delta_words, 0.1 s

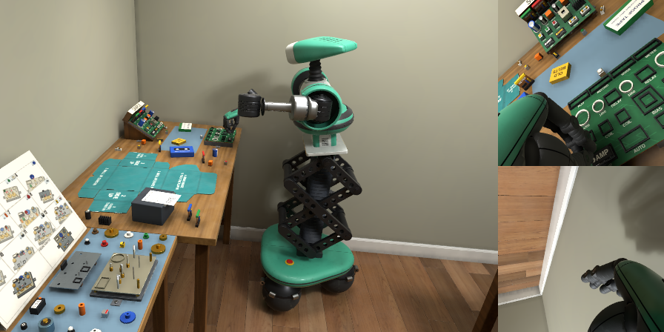R 609 1094 2085, 93 1 -36, 23 75 62, 96, tips 15 -12 123, 21 106 124, 4 106 125, -13 107 122, -28 104 102. L -47 666 1925, 0 100 0, 100 0 -6, 0, tips 15 -42 124, 23 -49 125, 7 -49 125, -10 -42 57, -22 -42 51. Base. Camera 1546, 3 41 91, 100 -7 0

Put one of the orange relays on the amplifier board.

R right 0t500500500i500500500m500500500r500500500l500500500 L right 0 tipaway 0t500498499i500501499m499501499r500499500l500500500 B500500500
